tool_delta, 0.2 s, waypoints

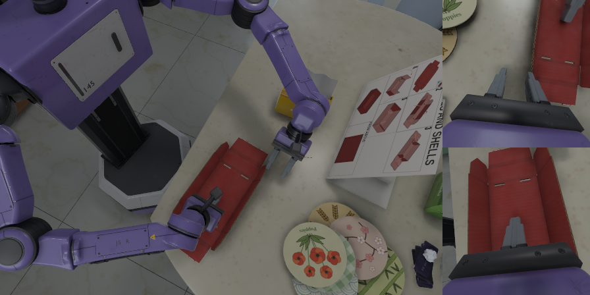R -10 794 195, 34 77 54, 85 0 -53, 0. L 176 777 287, -30 82 -48, -84 1 55, 41. Base. Camera 814, 1 91 42, 100 -1 0

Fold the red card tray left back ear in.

R494500506501499501501 L510526516499499500517 B500500500
